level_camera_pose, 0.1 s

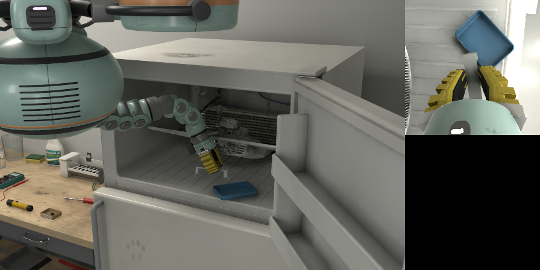R 39 575 1459, 43 89 -13, -28 -1 -96, 20. Camera 648, 0 30 95, 100 1 0
R510644615543589487472499404020

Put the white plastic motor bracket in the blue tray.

R518644609545589494487500401015
